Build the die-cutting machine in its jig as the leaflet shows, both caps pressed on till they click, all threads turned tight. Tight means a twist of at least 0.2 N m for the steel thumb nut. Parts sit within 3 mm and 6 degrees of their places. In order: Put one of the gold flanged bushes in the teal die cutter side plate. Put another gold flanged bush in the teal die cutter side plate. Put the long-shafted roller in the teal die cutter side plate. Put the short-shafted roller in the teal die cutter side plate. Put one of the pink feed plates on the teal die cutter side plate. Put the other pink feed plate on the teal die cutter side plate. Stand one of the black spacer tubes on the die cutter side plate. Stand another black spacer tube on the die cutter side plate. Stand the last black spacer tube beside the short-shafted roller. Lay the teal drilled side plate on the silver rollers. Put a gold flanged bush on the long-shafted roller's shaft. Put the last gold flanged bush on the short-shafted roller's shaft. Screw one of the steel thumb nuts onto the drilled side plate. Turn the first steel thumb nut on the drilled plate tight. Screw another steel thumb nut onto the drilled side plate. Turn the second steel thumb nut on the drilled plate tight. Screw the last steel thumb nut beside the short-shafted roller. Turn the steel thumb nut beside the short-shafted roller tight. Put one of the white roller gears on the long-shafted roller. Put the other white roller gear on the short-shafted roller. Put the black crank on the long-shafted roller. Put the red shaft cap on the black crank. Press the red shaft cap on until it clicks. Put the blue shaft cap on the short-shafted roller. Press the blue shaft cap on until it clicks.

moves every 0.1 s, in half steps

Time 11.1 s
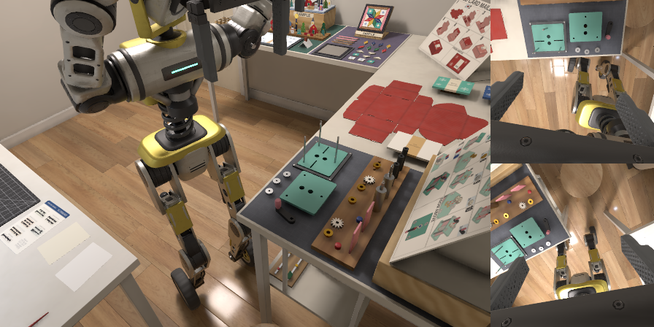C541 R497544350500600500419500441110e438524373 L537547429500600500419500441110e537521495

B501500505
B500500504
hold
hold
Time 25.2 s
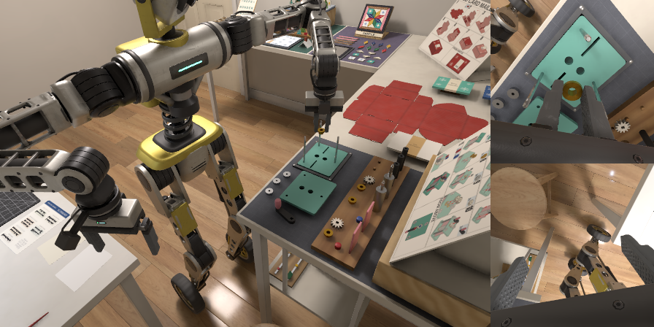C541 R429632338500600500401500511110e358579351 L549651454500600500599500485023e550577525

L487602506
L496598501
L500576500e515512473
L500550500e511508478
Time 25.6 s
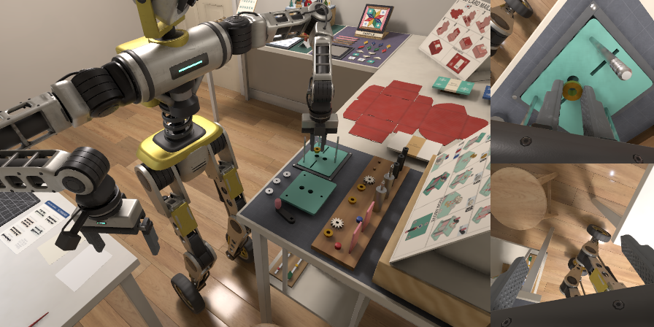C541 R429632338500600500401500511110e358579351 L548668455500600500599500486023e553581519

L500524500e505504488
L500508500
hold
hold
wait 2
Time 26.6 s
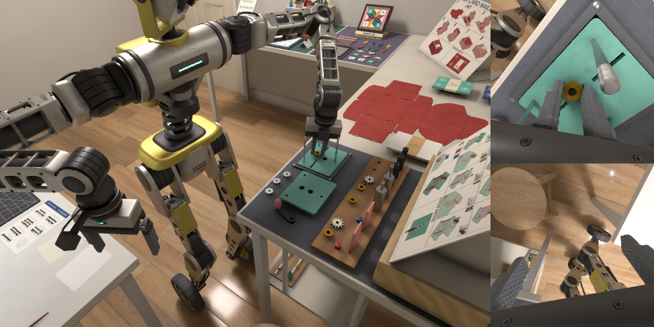C541 R429632338500600500401500511110e358579351 L549673455489599501598511486023e554582516

L502502499
L502502499499500498500
L502502499498500492500
L500502500498500486500
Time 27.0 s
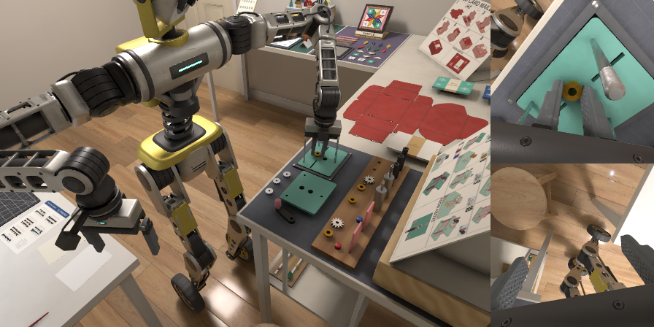C541 R429632338500600500401500511110e358579351 L549673455493600500599507486023e554582516

L498502501498500486500
L498502501499500490500
L498506501498500494500
L498508501499500498500
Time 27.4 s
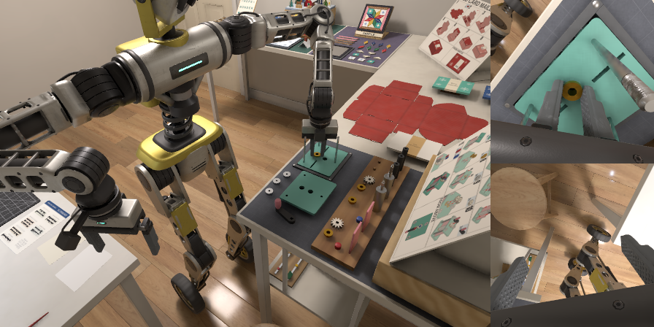C541 R429632338500600500401500511110e358579351 L549674455500600499599500485023e554582517

L500506500
hold
hold
L500500500
L500500500500500500517
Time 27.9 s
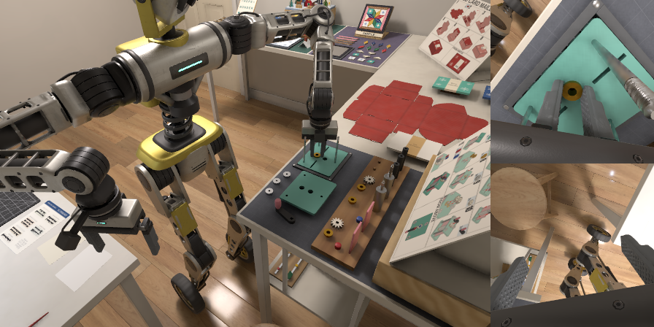C541 R429632338500600500401500511110e358579351 L549675455500600500599500486023e554583517

hold
hold
hold
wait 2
L500496500
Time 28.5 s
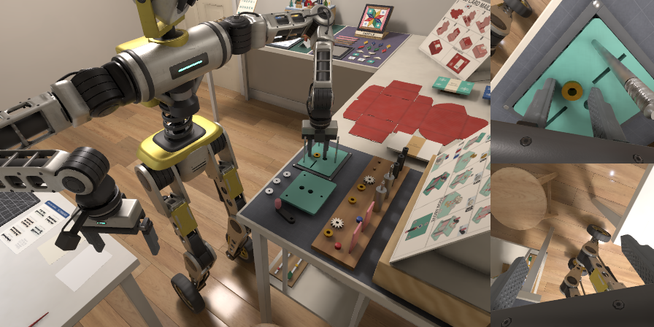C541 R429632338500600500401500511110e358579351 L549675455500600500599500486040e554583517

L500474500
L500446500
L501418502
L500398500
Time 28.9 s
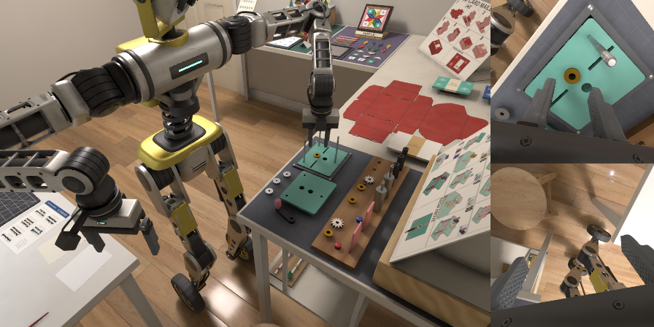C541 R429632338500600500401500511110e358579351 L549661455500600499599500486040e552580521

L502390491500496500500
L505396480502486499500
L515424448502468499500e523476456
L523456417501452502500e542476420
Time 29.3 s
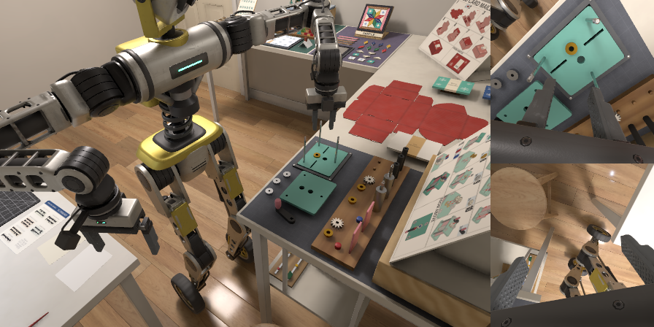C541 R429632338500600500401500511110e358579351 L551642447500600499600500502040e552576521

L529494401501442502500e545480399
L528522399500438500500
L528534399499436498500
L528538397500436500500
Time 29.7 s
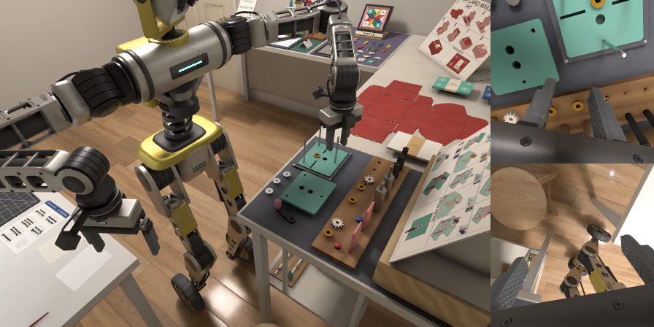C541 R429632338500600500401500511110e358579351 L557646425500600500588500547040e561574498

R500500500500502500500 L528538397500438500500
L528540399498438499500
L527546403498442499500
L524554415499448498500
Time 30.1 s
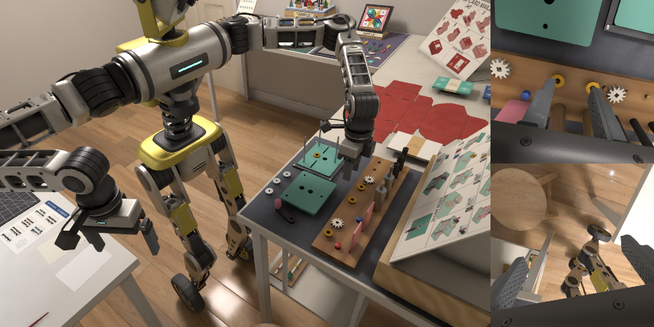C541 R429632338500600500401500512110e358579351 L562654406500600500564500577040e561578475

L516556446499466498500
L508550477498484499500
L503530495
hold
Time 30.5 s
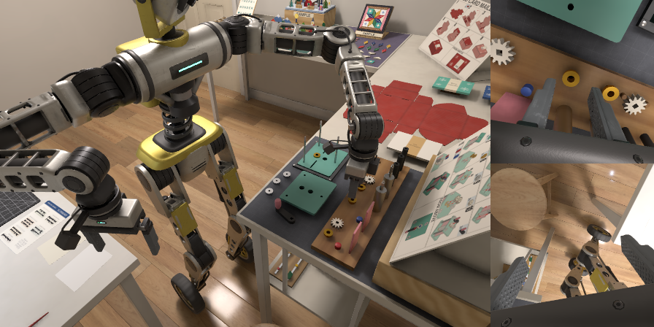C541 R429632338500600500401500512110e358579351 L564663399500600499550500587040e560584467

hold
hold
L500520500e498504492
L499538498e496512485
L499544498
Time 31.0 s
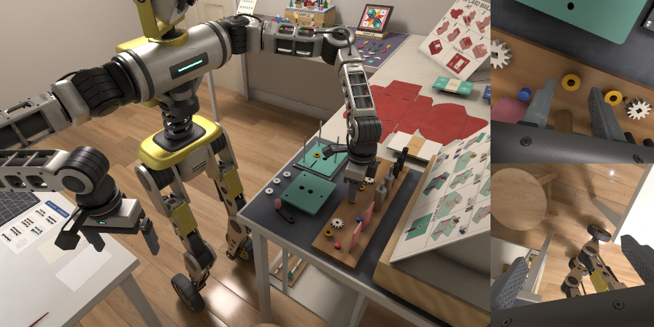C541 R429632338500600500401500512110e358579351 L564667398500600500550500587040e559585465

L499536498
L500520500
hold
hold
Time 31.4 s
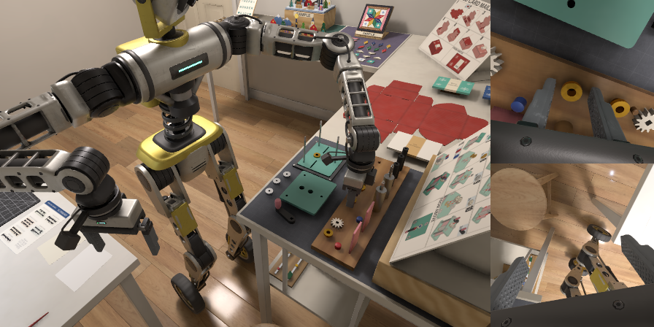C541 R429632338500600500401500512110e358579351 L564672398500600500550500587040e559588464

L500500500501500502460
hold
hold
hold
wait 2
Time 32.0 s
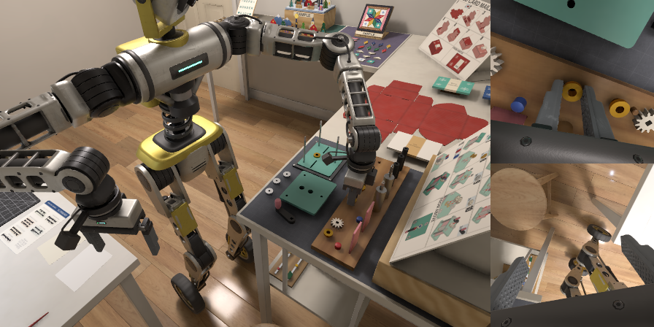C541 R429632338500600500401500512110e358579351 L564672398499600500550500587023e558588464

L500476500
L499450504
L495432528
L489430559
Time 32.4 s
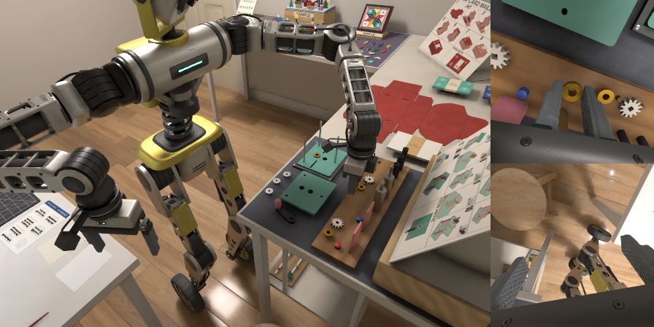C541 R429632338500600500401500512110e358579351 L563661402500600499550501587023e560583469

L485436583
L484444594
L483446598
L481446598
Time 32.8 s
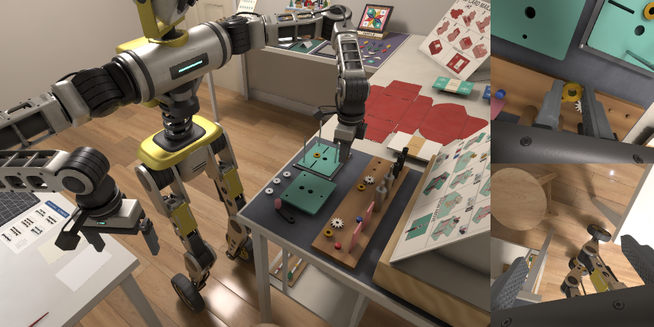C541 R429632338500600500401500512110e358579351 L560649422500600499550501587023e562576490

L480448601
L482454600
L482480600
L482512594
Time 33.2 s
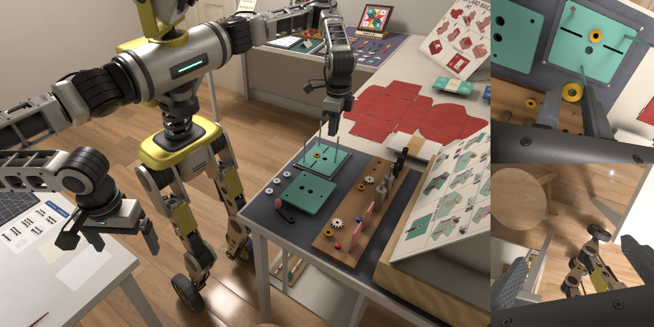C541 R429632338500600500401500512110e358579351 L556642444500600499550501587023e556575513

L489558565
L494592533e496516509
L499608511502500499500e509514481
L501606502
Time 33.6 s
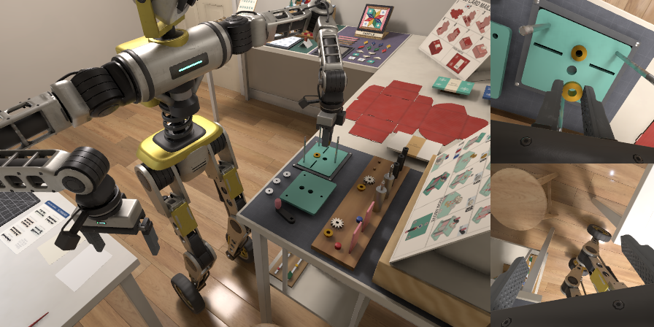C541 R429632338500600500401500512110e358579351 L555658450499600500550500587023e554578518

L500584500
L500558500
L500528500
L500508500
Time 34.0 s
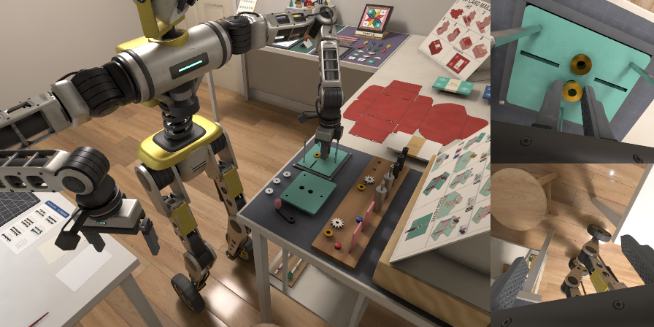C541 R429632338500600500401500512110e358579351 L555672450500600500550500587023e556582513

L500500500
hold
L500500500498500501500
L499502498489500507500
L499504498482500511500
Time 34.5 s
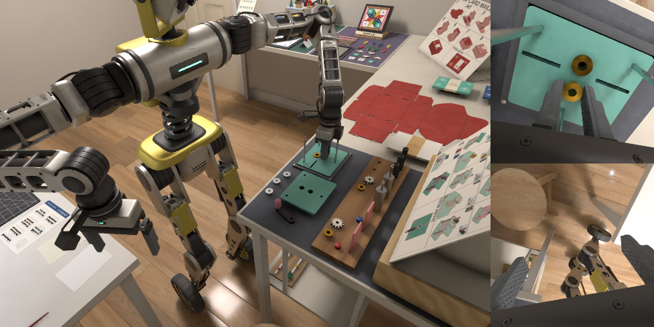C541 R429632338500600500401500512110e358579351 L554672450498600497550504586023e555582515

L502504499486500508500
L500504500
L501504502
L501502504501500498500
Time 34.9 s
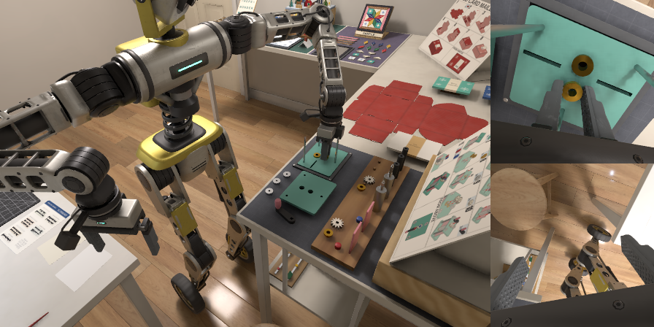C541 R429632338500600500401500512110e358579351 L555673450494599490550511586023e554582517

L501504502507500496500
L500504500512500492500
L499504498514500492500
L499502498509500495500
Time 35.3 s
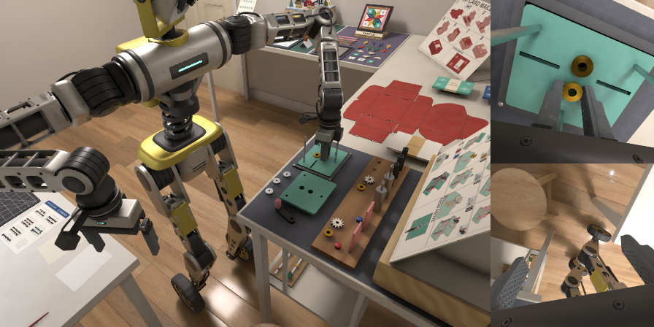C541 R429632338500600500401500512110e358579351 L555674450499600499550501586023e556583514

L500506500506500498500
L500508500
L500506500
hold
hold
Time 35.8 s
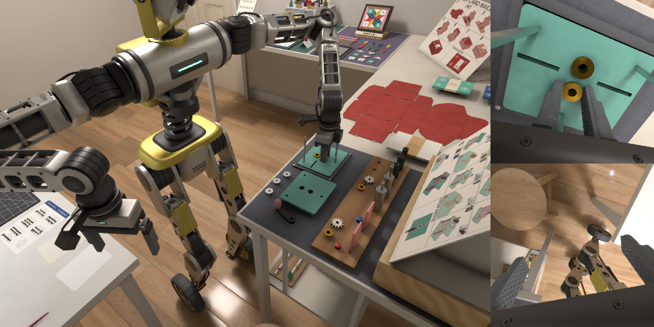C541 R429632338500600500401500512110e358579351 L555675450500600500550500586023e556583512

L500500500500500500520
hold
hold
hold
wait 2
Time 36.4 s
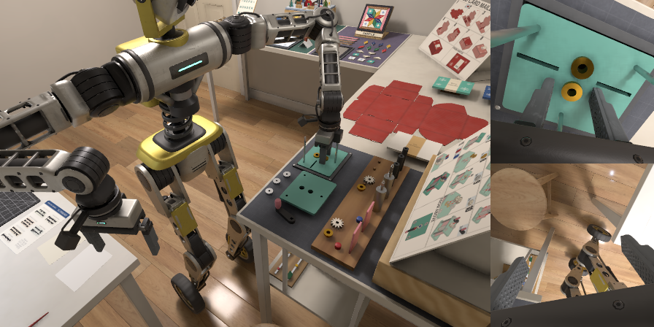C541 R429632338500600500401500512110e358579351 L555675450500600500550500587043e556583512

L500486500
L500462500
L500432500
L500408500
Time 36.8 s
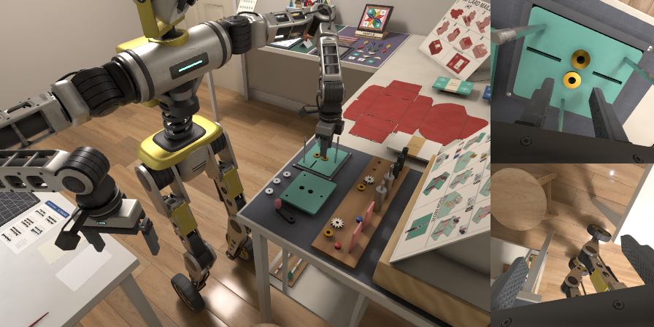C541 R429632338500600500401500512110e358579351 L555664450500600500550500586043e555581515

L501396498500500500500
Re500502500 L506392492e491472519
L518402476500502500500e504474491
L535420453500504500500e517472462
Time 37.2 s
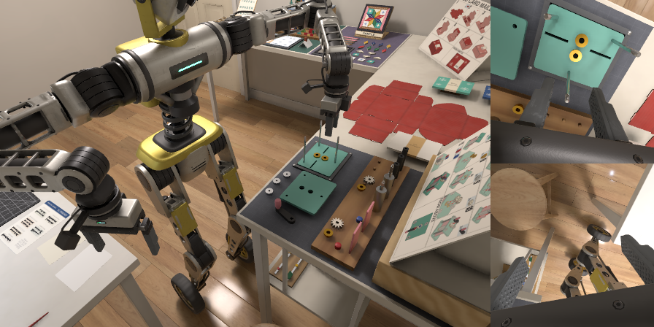C541 R429632338500600500401500512110e358579351 L557643446500600500551500586043e554576519

L549450431501506502500e529474432
L558480418500508500500
L561504413500508500500
L563514410500508500500
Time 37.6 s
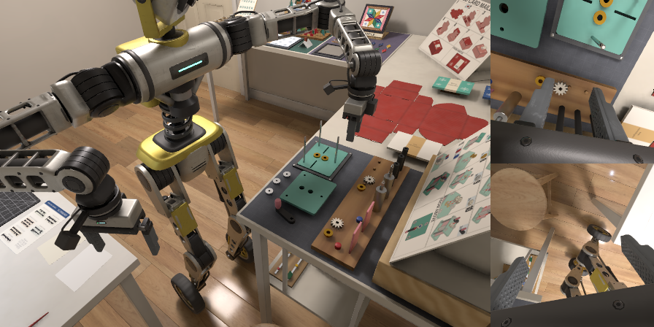C541 R429632338500600500401500512110e358579351 L570639429499600500556500583043e560572502

L565516410500508500500
L565518410499508498500
L564522414499506498500
L561532419499506498500
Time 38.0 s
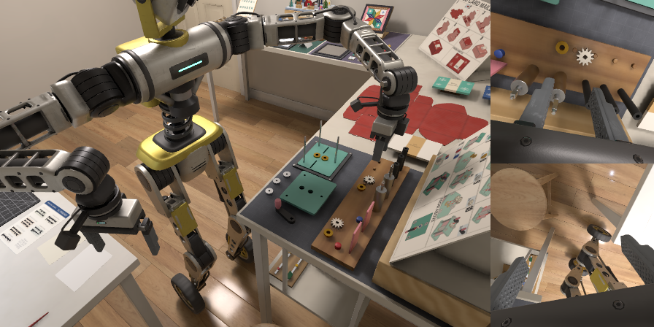C541 R429632338500600500401500512110e358579351 L582642412499600501560500580043e562574480

L547540437499506498500
L526546466
L511538489
L504520499
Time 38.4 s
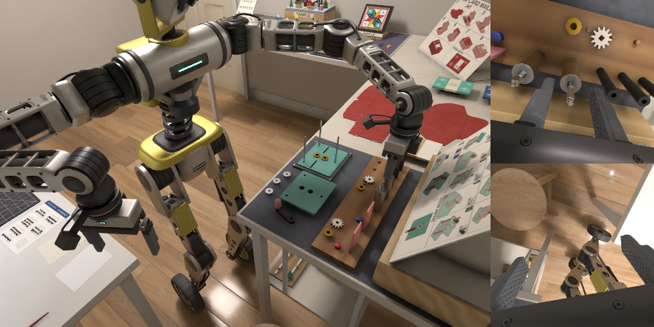C541 R429632338500600500401500512110e358579351 L588651403500600501562500579043e560579467

hold
hold
L500514500
L499526498
